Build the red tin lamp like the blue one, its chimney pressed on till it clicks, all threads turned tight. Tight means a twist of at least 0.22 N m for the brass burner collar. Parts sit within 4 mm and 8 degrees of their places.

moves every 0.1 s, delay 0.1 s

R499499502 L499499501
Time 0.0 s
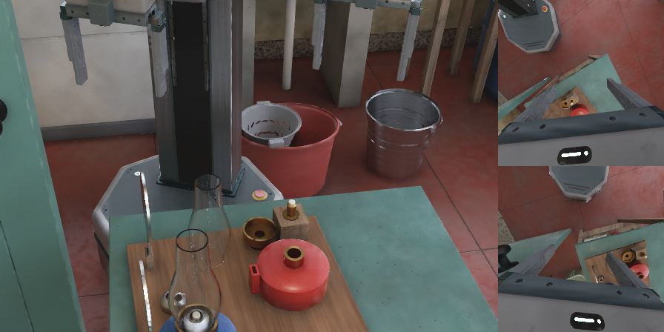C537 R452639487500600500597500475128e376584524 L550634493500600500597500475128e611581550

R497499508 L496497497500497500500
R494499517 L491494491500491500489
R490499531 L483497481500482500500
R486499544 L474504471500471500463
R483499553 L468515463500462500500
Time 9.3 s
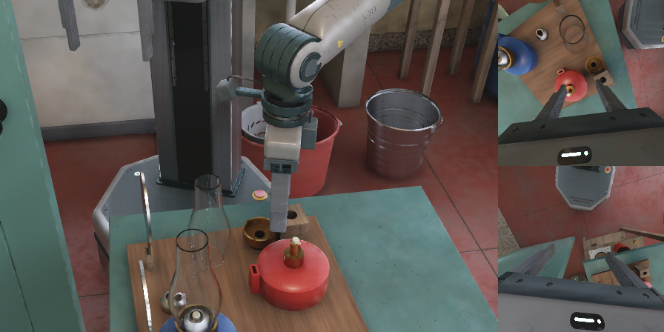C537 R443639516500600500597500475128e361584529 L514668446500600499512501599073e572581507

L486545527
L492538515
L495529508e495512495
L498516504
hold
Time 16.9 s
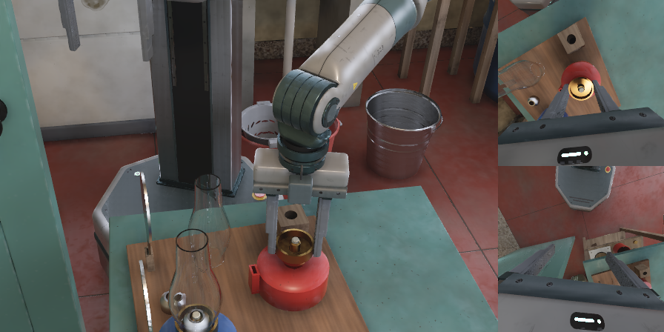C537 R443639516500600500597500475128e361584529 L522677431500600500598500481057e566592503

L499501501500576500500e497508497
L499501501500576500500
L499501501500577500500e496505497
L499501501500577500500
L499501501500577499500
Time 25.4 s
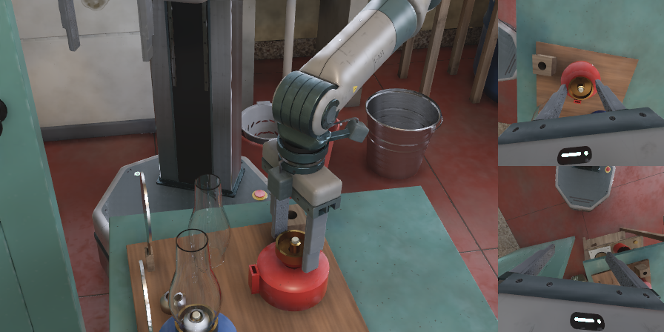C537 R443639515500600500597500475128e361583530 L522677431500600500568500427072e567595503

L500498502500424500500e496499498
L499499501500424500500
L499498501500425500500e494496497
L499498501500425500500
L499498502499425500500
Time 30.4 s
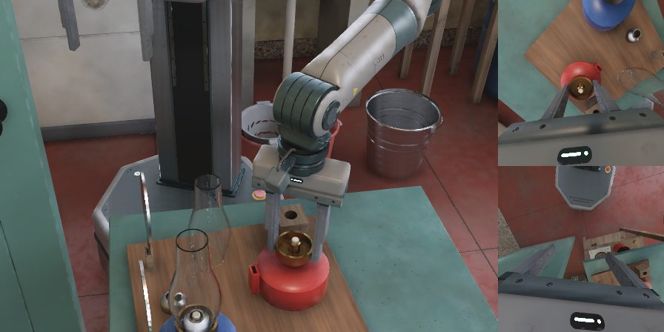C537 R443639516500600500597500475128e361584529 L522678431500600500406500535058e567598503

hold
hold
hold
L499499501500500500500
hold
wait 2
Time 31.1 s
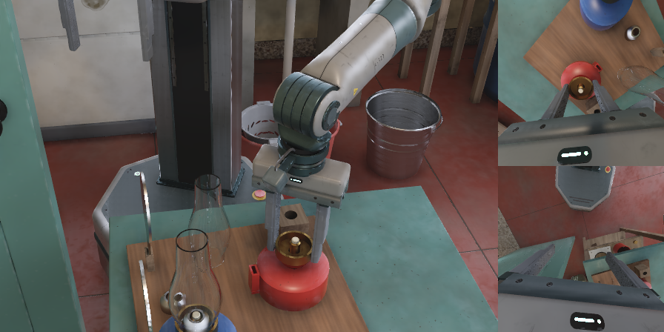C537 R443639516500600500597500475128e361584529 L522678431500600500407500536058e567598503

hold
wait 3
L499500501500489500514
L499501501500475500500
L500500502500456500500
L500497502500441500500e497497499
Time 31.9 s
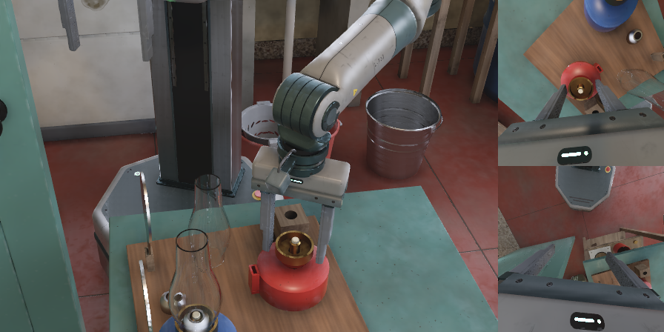C537 R443639516500600500597500475128e361584530 L522678431500600500404500527072e567598503

L500496502500431500500
L499496501500427500500
L499497501500425500500
L499498501500425499500e495498498
L500499501500424499500
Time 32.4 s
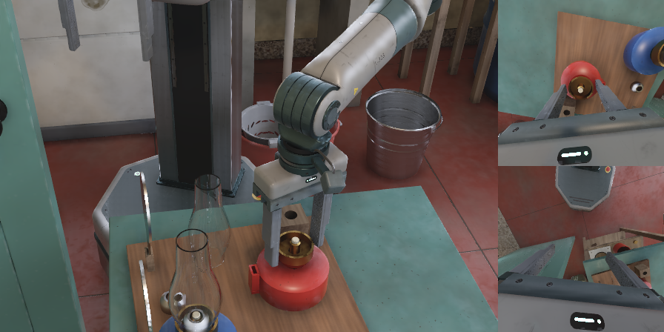C537 R443639516500600500597500475128e361584530 L522677431500600500426500432072e567597503

L499499501500424500500
L500499502500424500500e497499498
L500499502500424500500
L500499502500425500500e496496498
L499499501500425500500
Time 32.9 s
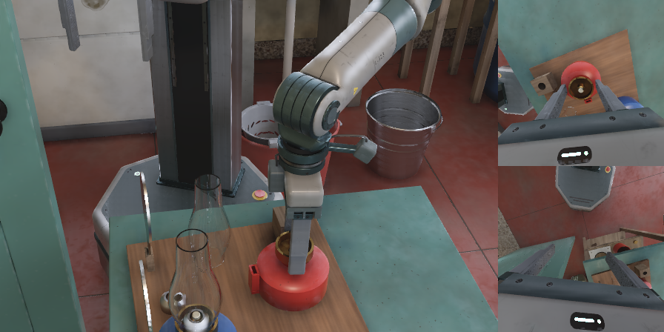C537 R443639515500600500597500475128e361583529 L522677431500600500512500401072e567596503

L499498501500425500500
L499498501500424500500e495496498
L500498502500424500500
L500498501500424500500
L499498501500425500500e495496498
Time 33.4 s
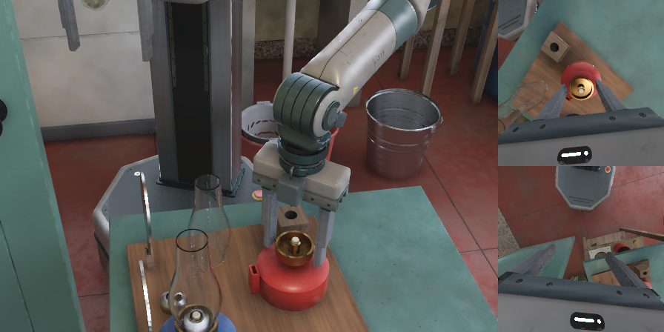C537 R443639516500600500597500475128e361584530 L522678431500600500592500462072e567594503

L499499501500425500500
L499499502500425500500
L500499502500424500500
L500498502500424500500e496498498
L500498501500424500500
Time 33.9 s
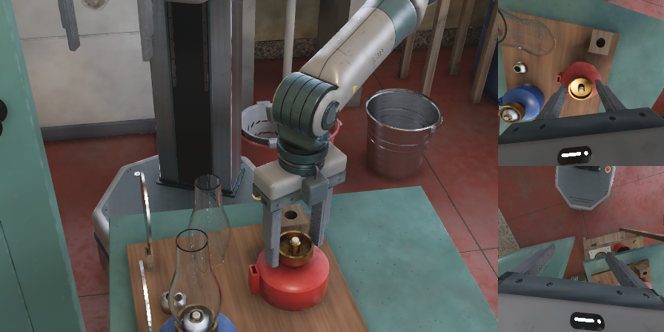C537 R443639516500600500597500475128e361584530 L522678431500600500579500561072e567593503

L499498501500424500500e494496497
L499499501500425500500
L499499501500425500500e494494498
L499499501499434500500
L499498501499446500460
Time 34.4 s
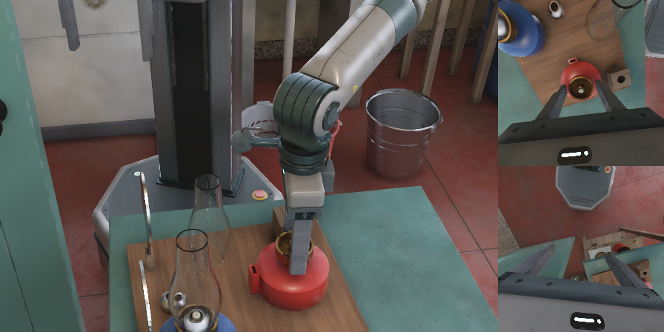C537 R443639516500600500597500475128e361584529 L522678431500600500486500599072e566591502

L499498502500465500460
L499498502500481500460
L499498502500493500490
L499498502500499500490
L499500502500508500490
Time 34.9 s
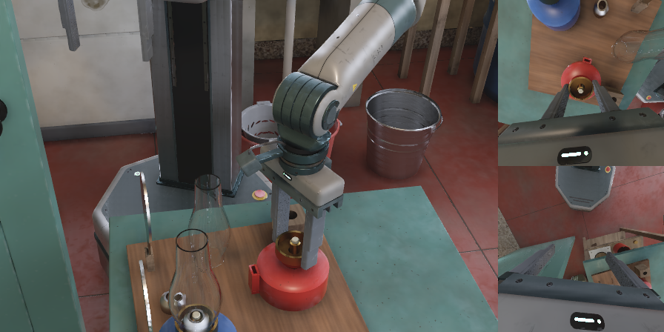C537 R443639516500600500597500475128e361584530 L522678431500600500440500580058e566590502

L500501502500520500500
L500502502500538500500
L500502502500554500500e497507497
L500502501500566500500
L500502501500571500500
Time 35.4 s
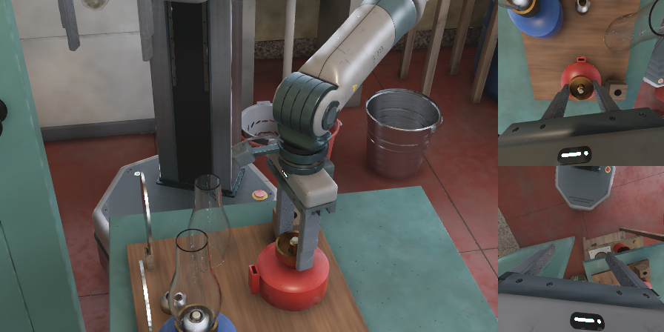C537 R443639516500600500597500475128e361584529 L522678431500600500470500595058e566591502

L500502501500573500500e497506498
L500502501500574500500
L500502501500574500500
L500502501500574500500
L500502501500574500500e498505499
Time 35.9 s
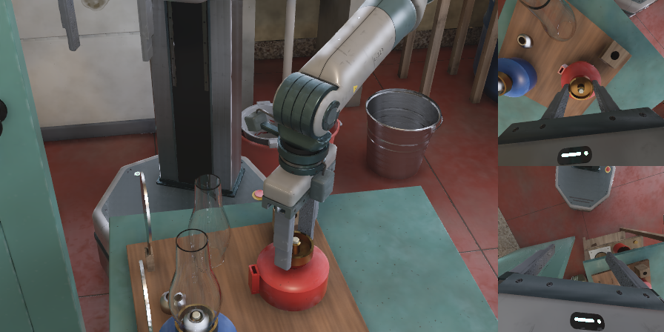C537 R443639516500600500597500475128e361584529 L522678431500600500564500577058e566593502

L500502501500574500500
L500502501500574500500
L499502501500574500500
L499502501500575500500e498507499
L499502501500573500500
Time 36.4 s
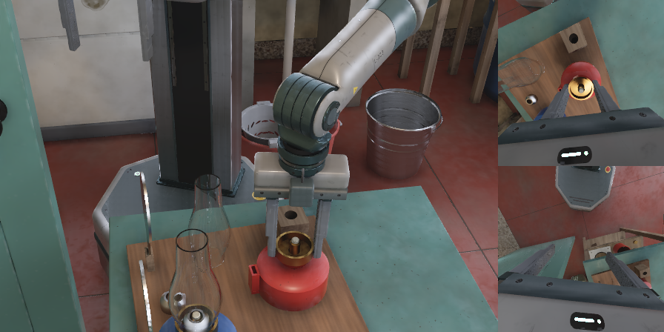C537 R443639516500600500597500475128e361584529 L522678431500600500597500476058e567595502

L499502501500559500500
L499502501500540500500
L500501501500524500500
L500501501500516500500
L499501501500513500500e497501499
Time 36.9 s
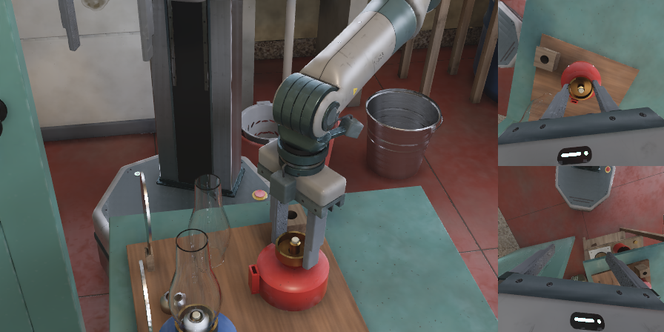C537 R443639516500600500597500475128e361584529 L522678431500600500562500421058e567596502

L499501501500512500500
L499501501500516500500
L499501501500520500500
L499501501500524500500
L499501501500526500500
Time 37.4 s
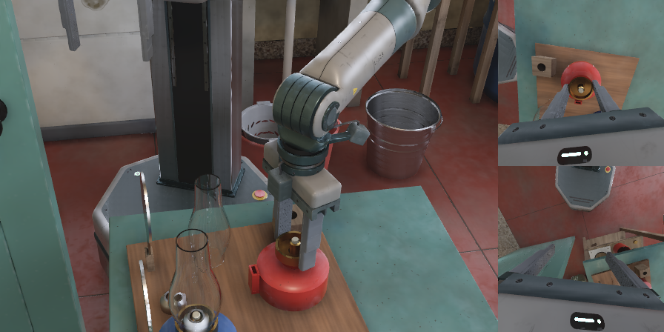C537 R443639516500600500597500475128e361584529 L522678431500600500543500410058e567596502

L499501501500527500500e498501500
L499501501500527500500
L499501501500527500500
L499501502500527500500
L499501502500527500500
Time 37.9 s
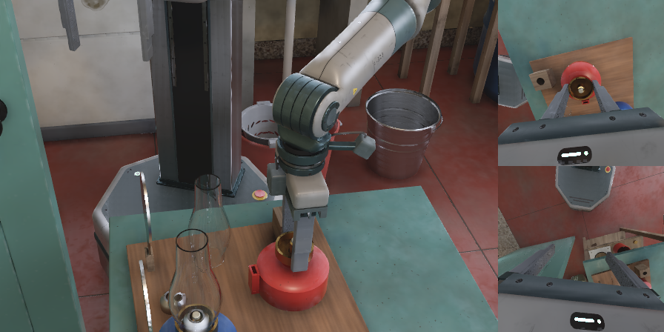C537 R443639516500600500597500475128e361584529 L522678431500600500512500401058e567596502

L499501502500527500500
L499501502500527500500
L499499501500495500500
hold
hold
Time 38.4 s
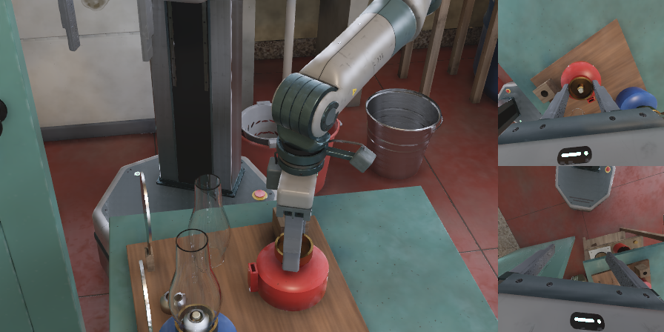C537 R443639516500600500597500475128e361584530 L522678431500600500482500402058e567597503

hold
hold
hold
hold
L500500502
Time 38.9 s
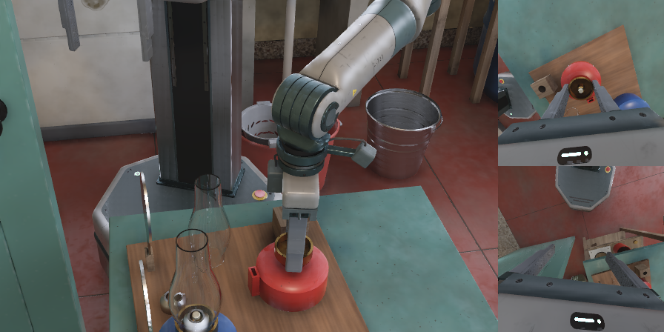C537 R443639516500600500597500475128e361584530 L522678431500600500494500400058e567597503

L500502502500501500500
L500503502500506500500
L500503502500511500500e496500498
L500503502500511500500
hold
hold
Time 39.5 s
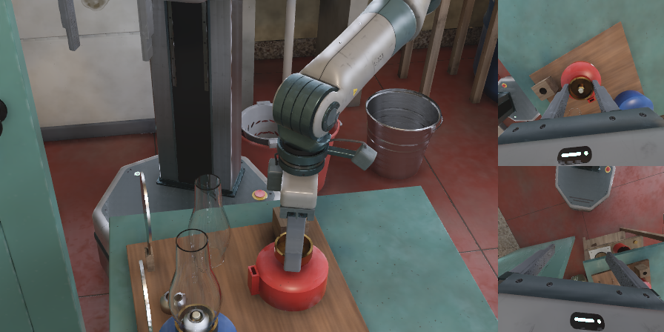C537 R443639516500600500597500475128e361584529 L522678431500600500487500401058e567597503

hold
hold
L499499501500500500500
hold
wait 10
L499499501500500500514
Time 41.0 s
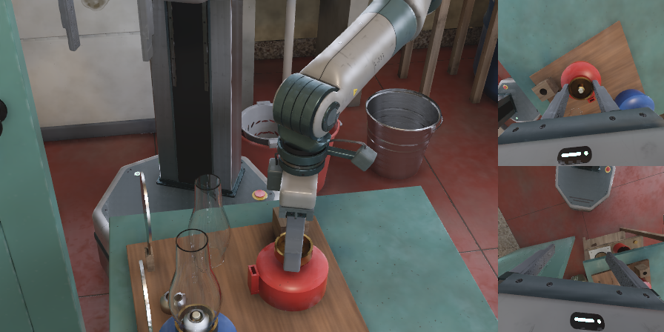C537 R443639516500600500597500475128e361584530 L522678431500600500486500401058e567597503

hold
hold
L500498502
L500497502
L500489502500502499500
L500480501
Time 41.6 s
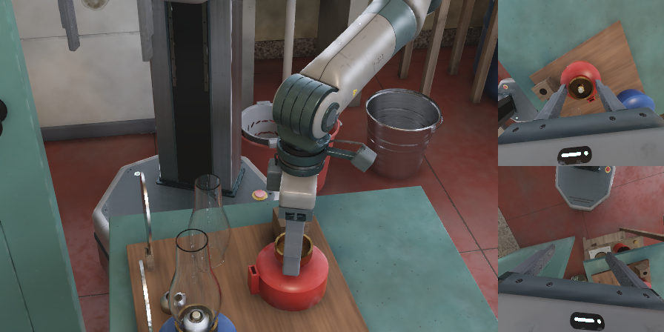C537 R443639516500600500597500475128e361584530 L522678431500600500486500401072e567596503

L496474498500496499500
L490474493500488500500
L479480486500474500500
L468487480499461500493e460495482
L460495478500452500500e450498479
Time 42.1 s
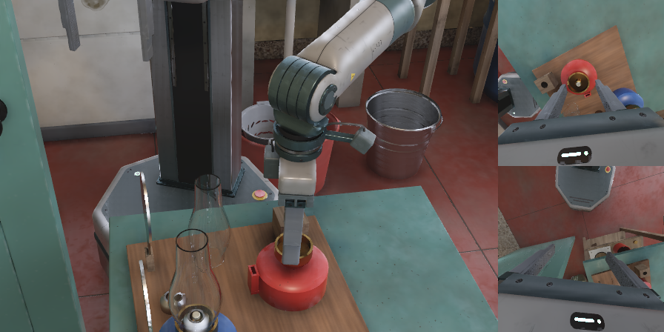C537 R443639516500600500597500475128e361584530 L520670429500600500496500400072e564594501

L456500478499447500486
L453504481500445500500
L452508485499444500491
L451511489499444500500
L450513493499445500500e449508488
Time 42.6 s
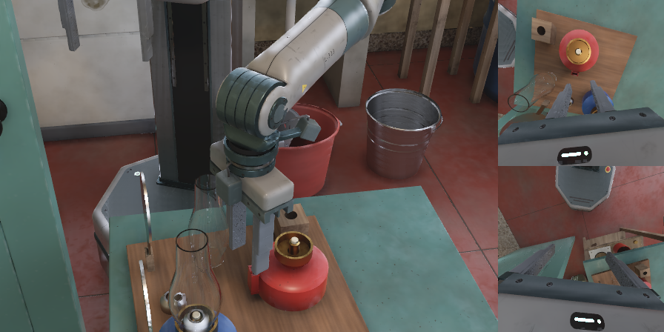C537 R443639516500600500597500475128e361584530 L502670420500600500563500422048e545594494

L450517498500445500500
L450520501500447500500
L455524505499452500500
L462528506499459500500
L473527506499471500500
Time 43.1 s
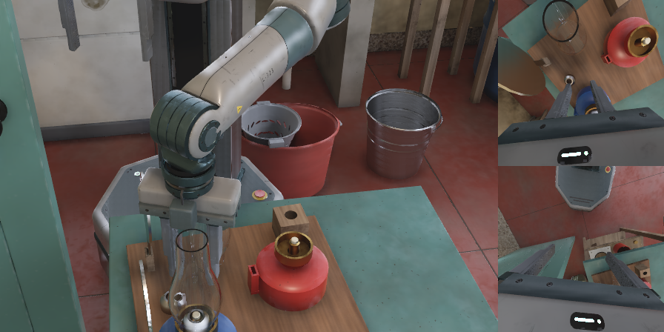C537 R443639516500600500597500475128e361584529 L483678419500600500599500486048e527598491

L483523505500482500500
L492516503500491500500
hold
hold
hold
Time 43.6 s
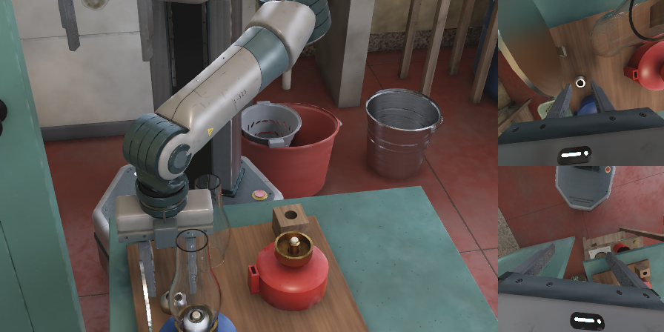C537 R443639516500600500597500475128e361584529 L475687420500600500599500513048e522603490

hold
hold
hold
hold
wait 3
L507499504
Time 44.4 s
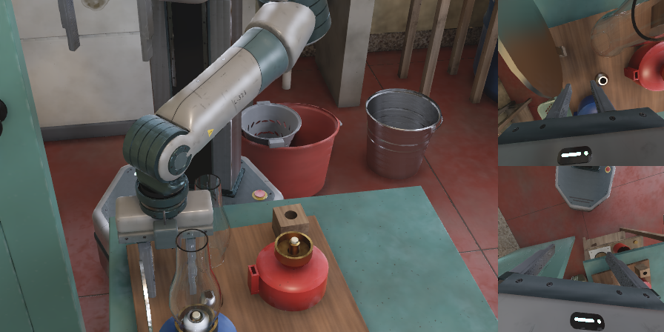C537 R443639516500600500597500475128e361584529 L475687420500600500599500513048e522603490

L515499505
L526500506e522497502
L532501506
L534504506
L530508506
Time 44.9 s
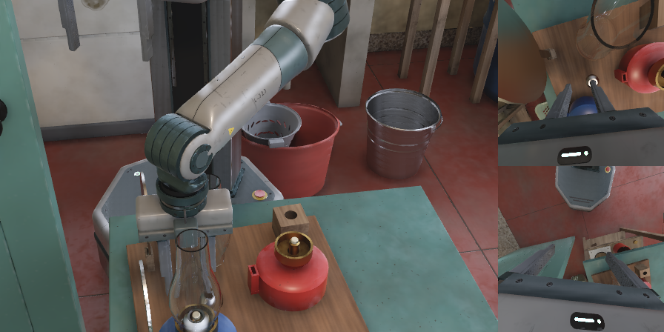C537 R443639516500600500597500475128e361584529 L484687421500600500599500513048e529602491

L521512505
L511514504
L503511502
L500506502
hold
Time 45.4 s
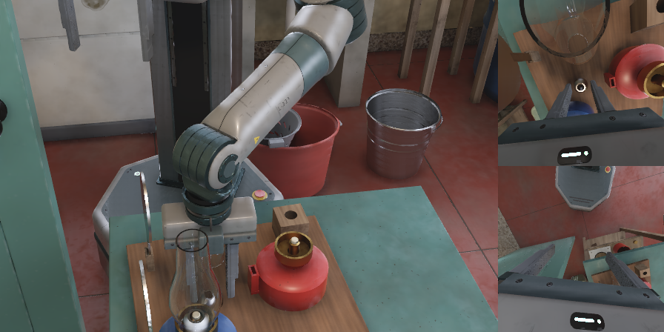C537 R443639516500600500597500475128e361584529 L490693422500600500599500513048e536604492

hold
hold
L500498501500500500471
hold
hold
hold
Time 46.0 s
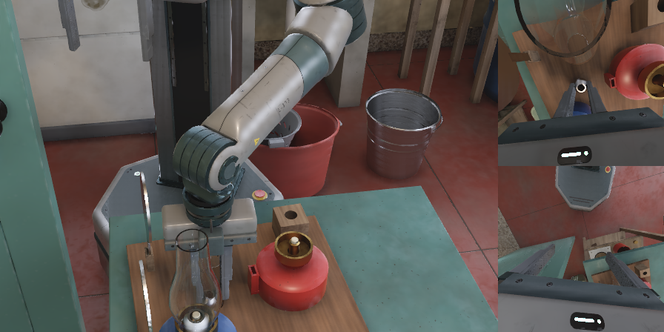C537 R443639516500600500597500475128e361584529 L490693422500600500599500513029e536604492

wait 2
L499487502
L500474502
L505456503e508477503
L513445506e516470505
L528441510e529467509
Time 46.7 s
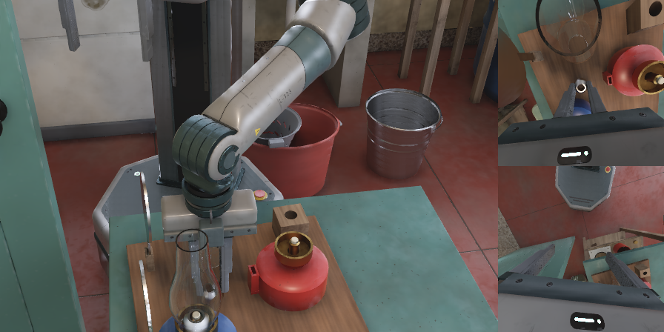C537 R443639515500600500597500475128e361584529 L491687422500600500599500513029e537601492

L541444514e538468513
L553454518
L558463519
L557475519
L550486517
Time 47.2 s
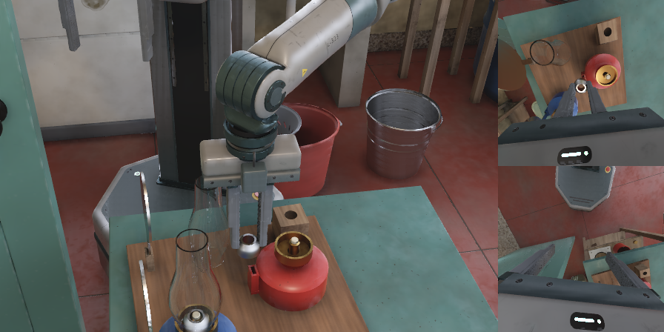C537 R443639516500600500597500475128e361584529 L507666427500600499599500513029e555588498

L537498513
L524505509
L512506505
hold
hold
